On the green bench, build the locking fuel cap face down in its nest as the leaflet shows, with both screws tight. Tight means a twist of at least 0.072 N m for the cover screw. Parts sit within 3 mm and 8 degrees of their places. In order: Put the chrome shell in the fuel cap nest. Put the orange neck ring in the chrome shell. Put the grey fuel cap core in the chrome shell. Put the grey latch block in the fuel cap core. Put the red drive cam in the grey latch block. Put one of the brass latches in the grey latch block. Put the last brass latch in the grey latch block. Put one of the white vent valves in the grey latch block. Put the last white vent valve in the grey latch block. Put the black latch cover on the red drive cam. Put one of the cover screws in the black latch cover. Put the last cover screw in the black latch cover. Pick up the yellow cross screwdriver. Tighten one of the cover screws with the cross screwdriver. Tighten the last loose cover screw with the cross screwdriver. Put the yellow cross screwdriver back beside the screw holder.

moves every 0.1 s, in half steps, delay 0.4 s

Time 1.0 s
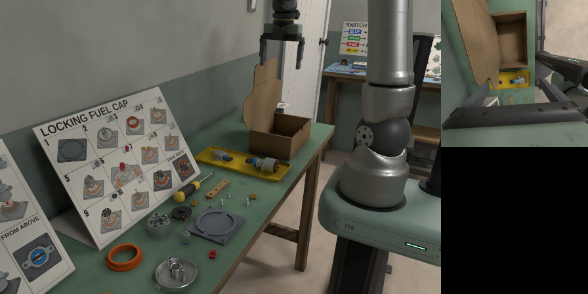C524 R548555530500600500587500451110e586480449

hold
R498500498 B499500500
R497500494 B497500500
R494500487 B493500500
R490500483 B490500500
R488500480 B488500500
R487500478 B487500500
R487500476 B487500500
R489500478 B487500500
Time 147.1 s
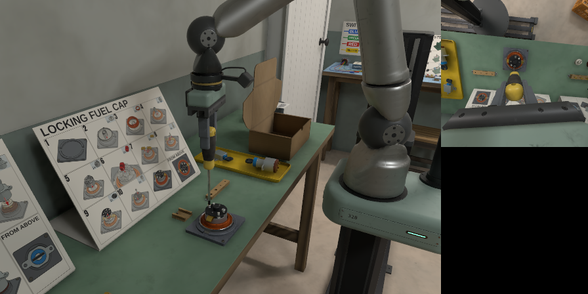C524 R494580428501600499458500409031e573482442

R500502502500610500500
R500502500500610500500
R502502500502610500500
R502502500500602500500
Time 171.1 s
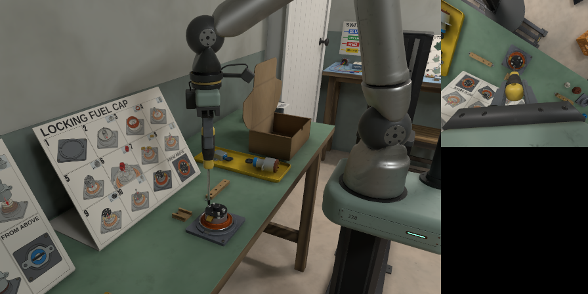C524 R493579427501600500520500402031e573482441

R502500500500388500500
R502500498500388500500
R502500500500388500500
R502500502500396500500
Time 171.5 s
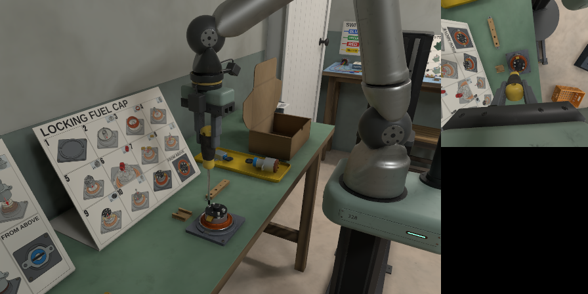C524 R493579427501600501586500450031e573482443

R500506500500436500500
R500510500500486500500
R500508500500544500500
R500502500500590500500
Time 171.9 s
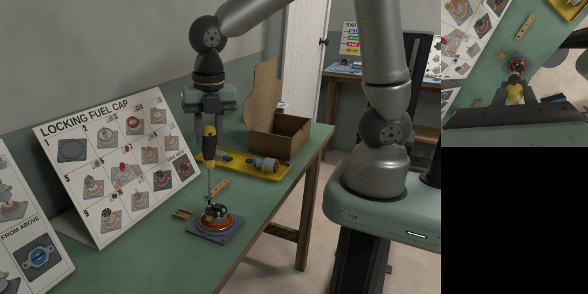C524 R494579427500600502595500532031e574482444

R498502500500610500500
R498502500500614500500
R498502500500614500500
R498502500500614500500e496502501
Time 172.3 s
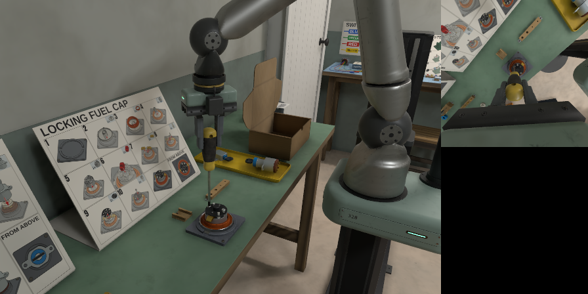C524 R494580427499600502596500526031e574482444

R498502500500614500500
R500502502500614502500
R500502502500614502500
R500502502500614500500
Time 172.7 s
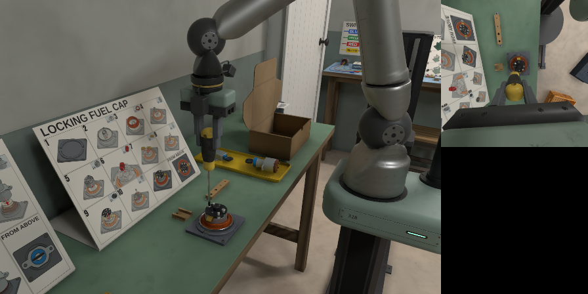C524 R494580427501600501583500445031e573482442

R498502502500612500500
R500502500502612500500
R500502500502614500500
R502502502500614500500
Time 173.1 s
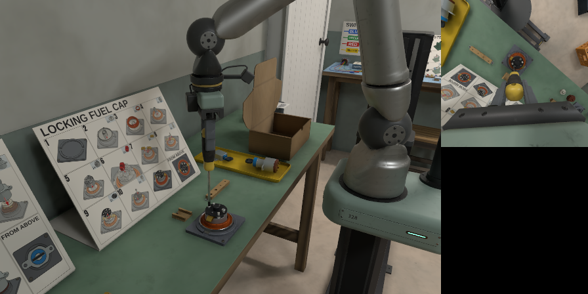C524 R494580427502600500512500401031e573482442

R502502502500612500500
R502502500500612500500
R502502500500612500500
R502502500500612500500
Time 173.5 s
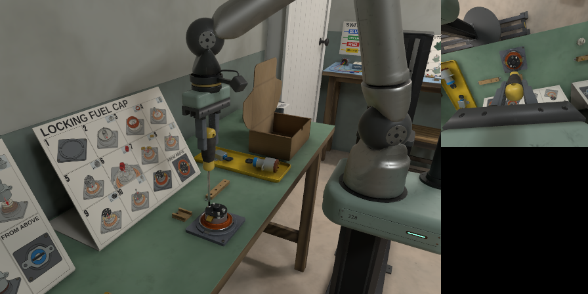C524 R493580427502600499441500419031e573482440

R500502500500612500500
R500502500500612500500
R500502498500614500500e500500502
R500502498500606500500
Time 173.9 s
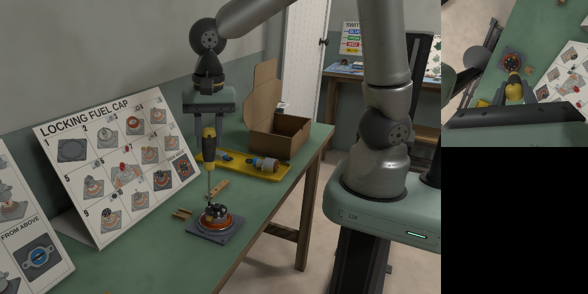C524 R494580428500600498400500502031e574482439

R500502500500566500500
hold
hold
hold
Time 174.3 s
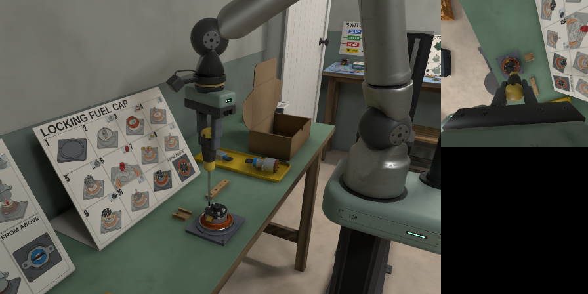C524 R494580427499600499436500577031e575482439

R500496500500496500500
R500492500500484500500
R500492500500446500500
R500496500500408500500
R498498502500392500500
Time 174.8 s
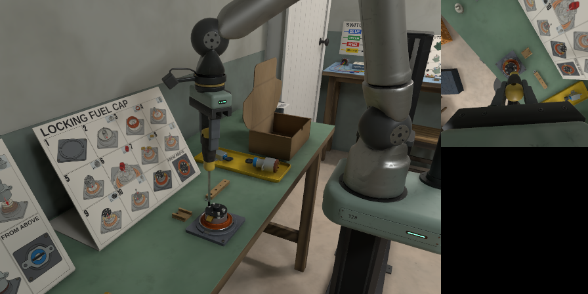C524 R494580427499600499452500587031e575482439

R498500502500390500500
R498500500500390500500
R498500500500388500500
R500498500500388500500
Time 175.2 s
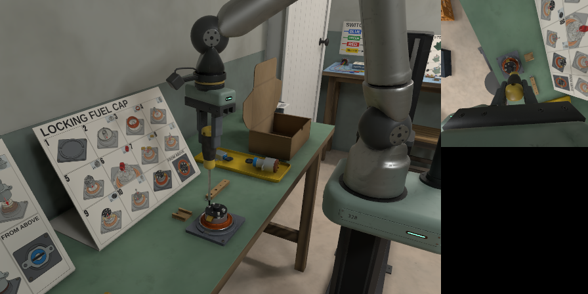C524 R494579428499600499422500562031e576482439

R500500500500388498500
R500500500500388498500
R498500500500388500500
R500500498500390500500
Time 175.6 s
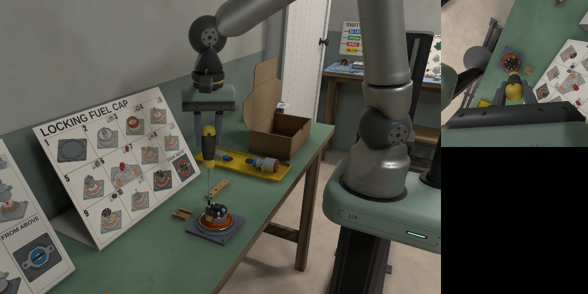C524 R494579428500600499402500483031e575482440

R500500498500390500500
R498500500500388500500
R500500498500388500500e499500512
R500500498500388500500
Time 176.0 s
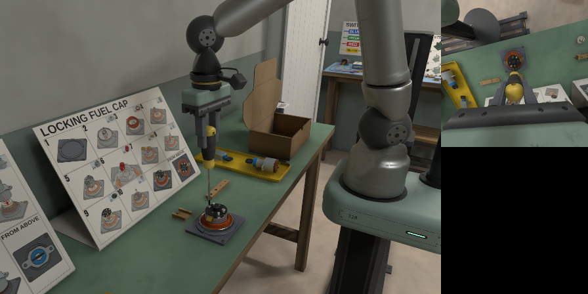C524 R493579428502600499448500414031e574482440

R500498500500388500500
R500498498500388500500
R502500498500390500500
R502500500500390500500
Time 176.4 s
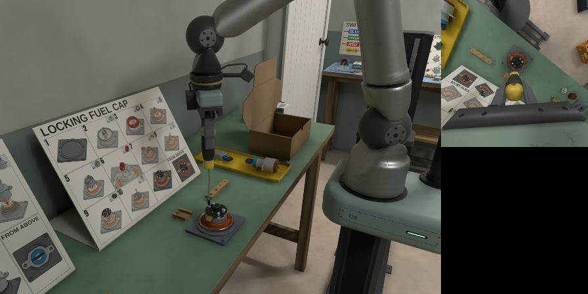C524 R493579427501600501520500402031e573482442

R502500500500388500500
R502500500500388500500
R502500500500396500500
R500504500500436500500
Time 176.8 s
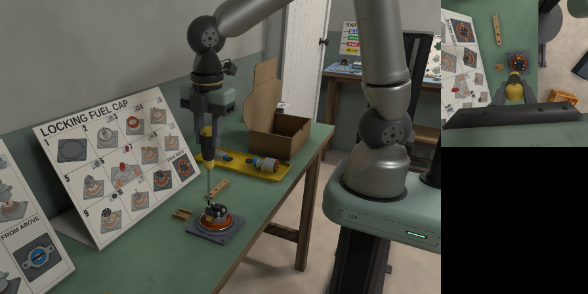C524 R493579427501600502587500450031e573482443

R500510500500486500500
R498508500500544500500
R498504500500590500500
R498502500500610500500
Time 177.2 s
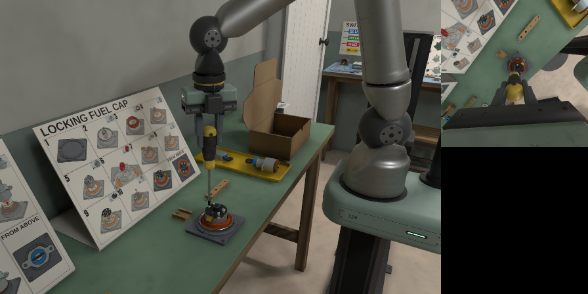C524 R494579427499600501592500540031e574482443

R500502500500614502500
R500502500500614502500
R498502502500612500500
R498502502500612500500e494502501
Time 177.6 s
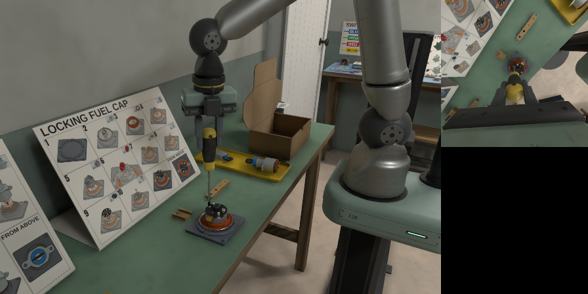C524 R494580427500600502597500526031e573482443

R498502502500612500500
R500502502500612500500
R500502500500612500500
R500502502500614500500
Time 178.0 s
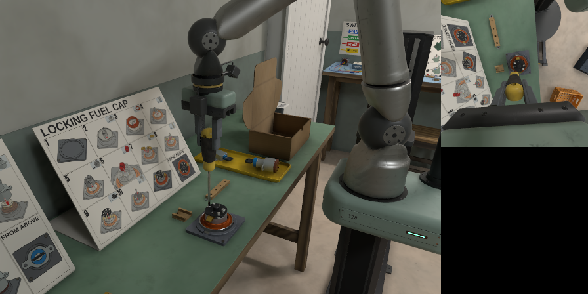C524 R494580427501600501577500436031e573482442

R500502502500614500500
R500502500502612500500
R502502500502612500500
R502502502500612500500
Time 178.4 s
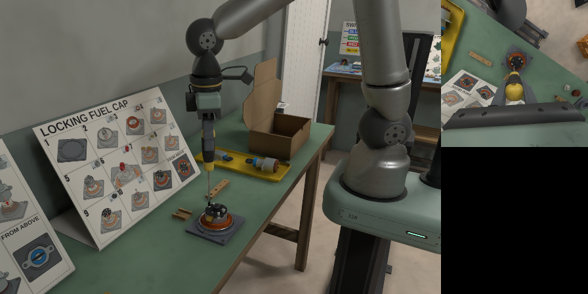C524 R493580427502600500513500401031e573482441

R502502502500612500500
R502502500500612500500
R502502500500612500500
R500502500500612500500
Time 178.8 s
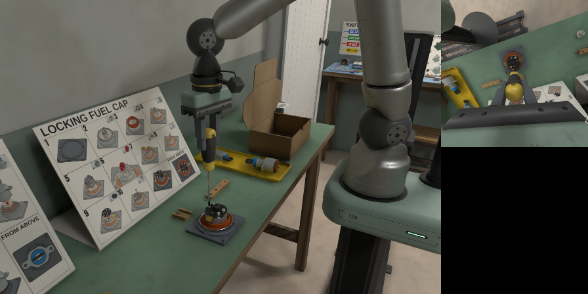C524 R494580427501600499425500433031e573482440

R500502500500612498500
R500502498500612498500
R502502498500606500500e502500502
R502502498500566500500
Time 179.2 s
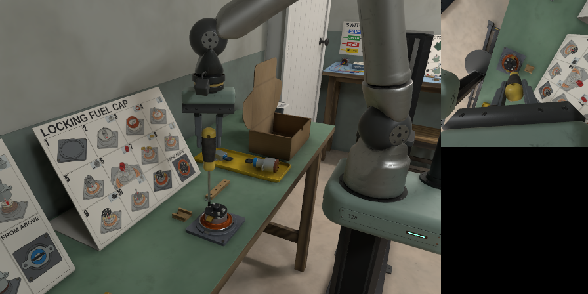C524 R494581428499600498401500513031e575482439

hold
R500502500500504500500
hold
hold
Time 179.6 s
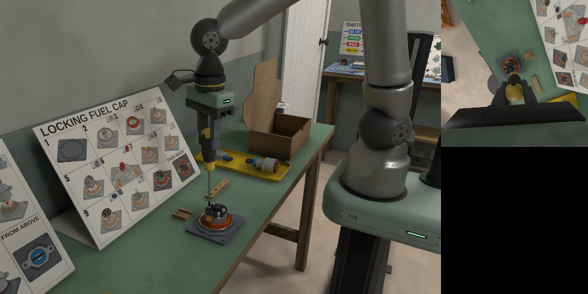C524 R494581427498600499443500582031e575482438

R500496500500490500500
R500492500500476500500
R498492500500448500500
R498496500500420500500
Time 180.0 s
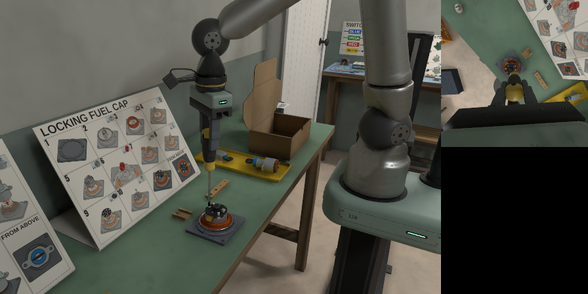C524 R494581428498600499452500587031e576482438

R500498500500404498500
R500498500500398500500
R498500500500396500500
R498500500500396500500
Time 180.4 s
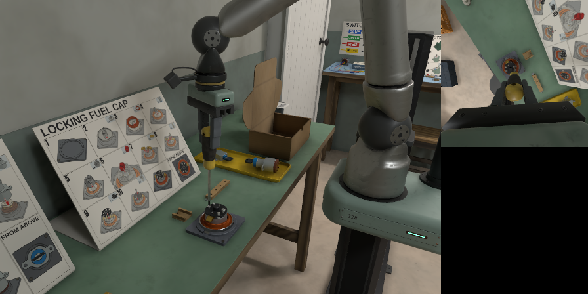C524 R494580428498600499435500576031e576482439

R498500502500396500500
R500500500500396500500
R500500500500396500500
R500500500500396500500
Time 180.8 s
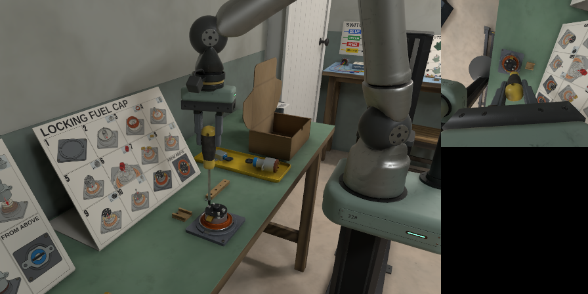C524 R494579428500600498400500510031e575482439

R500500500500394500500
R498500498500394500500
R498500498500396500500
R500500498500396500500e497500510
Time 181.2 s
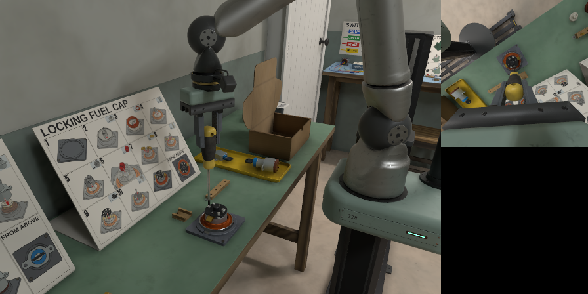C524 R494579427501600499417500444031e574482440

R500498500500396500500
R500500500500404500500
R500506498500440500500
R500510500502486500500
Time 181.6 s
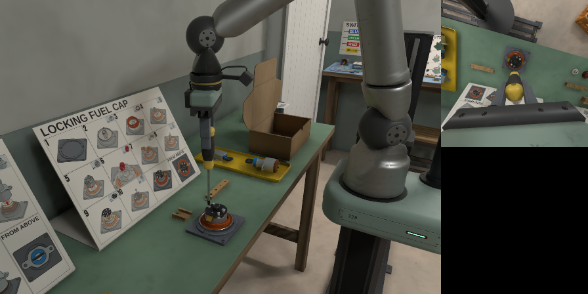C524 R493579427502600500493500400031e573482440

R500506502500540500500
R500502502500580500500
R500502502500598500500
R500502500502602500500
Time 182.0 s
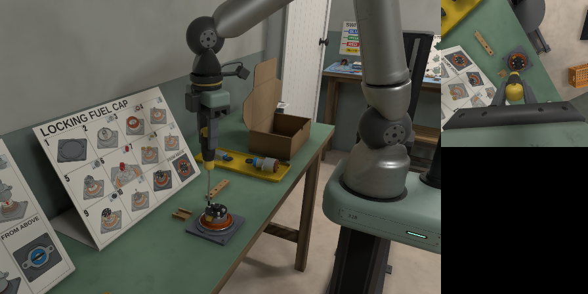C524 R493580427501600501553500415031e573482442

R500502500502604500500
R500502502500596502500
R500502502500560502500
hold
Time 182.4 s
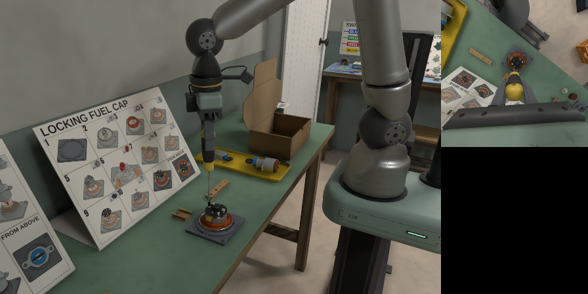C524 R493581427502600500509500400031e572482441

hold
R500502502500502500500
hold
hold
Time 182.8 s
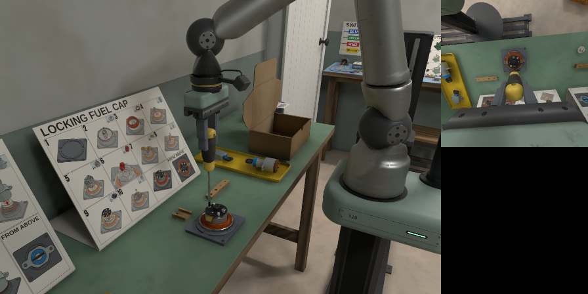C524 R494581427502600499449500414031e573482440

R500502500500494500500
R500500500500490500500
R500494500
R500484500502490500500
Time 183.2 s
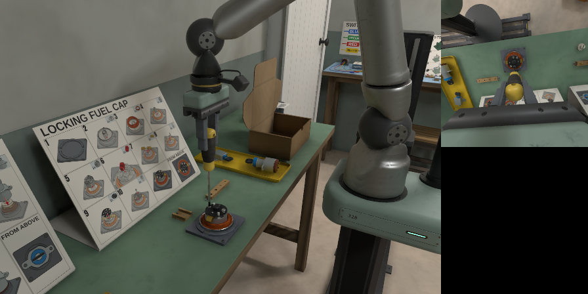C524 R494581427502600499447500415031e573482440

R500478498500462500500
R502480496500430500500
R504488497500410500500
R507494495500402500500
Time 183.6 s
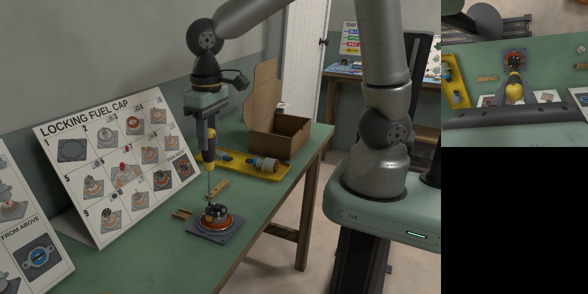C524 R494580427502600499451500413031e573482440

R509498495500400500500
R511500493500400500500
R511500493500400500500
R513500492500400500500
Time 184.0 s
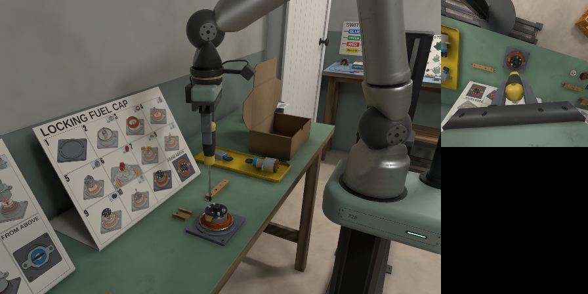C524 R494577427502600500485500401031e575482440

R513500492500400500500
R513500492500400500500
R513500494500400500500
R515500494500400500500
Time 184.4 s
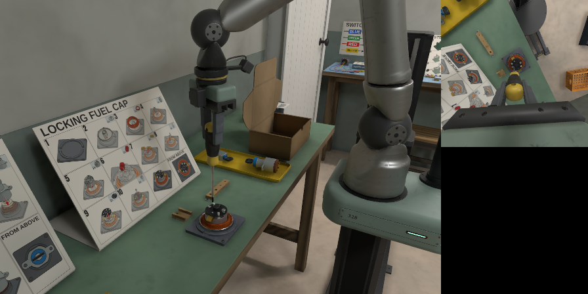C524 R496576426501600501565500424031e577481441

R513498494500400500500
R511498495500400500500
R511500495500400500500
R509500495500400500500
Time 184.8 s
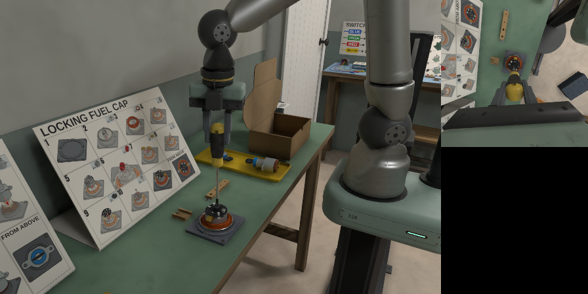C524 R499576424500600502600500491031e580480441

R506502497500400500500
R504506500500406500500
R502510500500442500500
R500510500500480500500
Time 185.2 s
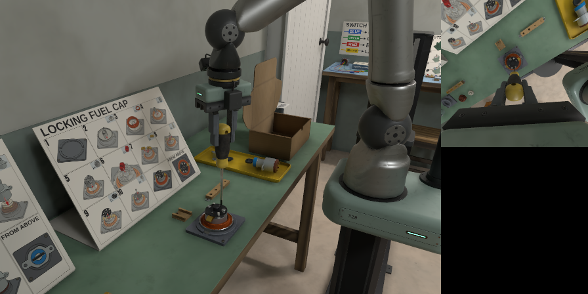C524 R502576423499600501578500562031e583480441

R500510500
R500510500
R500508500
R498504500500508500500
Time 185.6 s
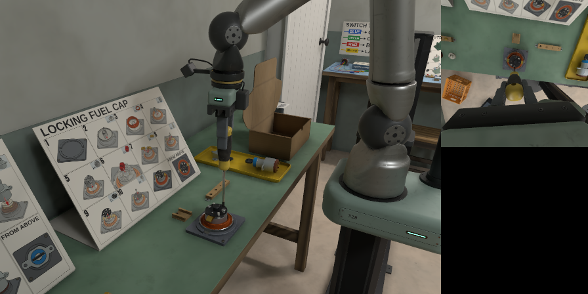C524 R503577422498600501529500596031e583480441

R498504500500546500500
R498504500500586500500
R500504500500604502500e495502505
R500504500500608502500
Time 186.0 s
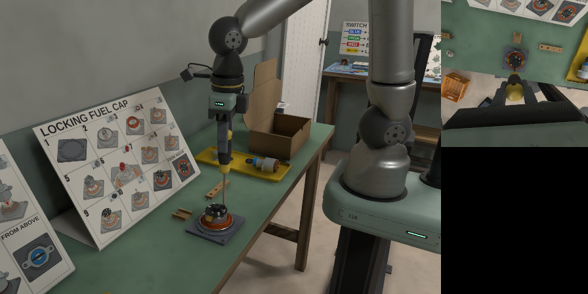C524 R503579422498600500525500597031e582480441

R498504500500608500500
R498504498500608500500
R498504500500608500500
R498504500500608502500
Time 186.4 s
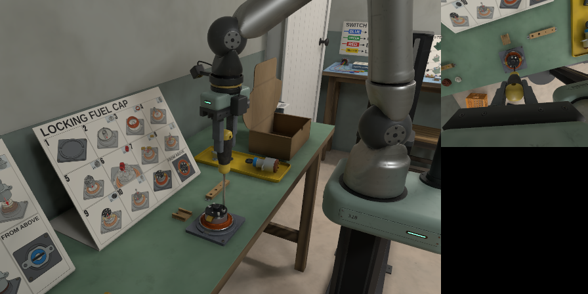C524 R503579422499600501571500570031e582480441

R498504500500610500500
R498504502500610502500
R498504502500608502500
R498504502500608500500
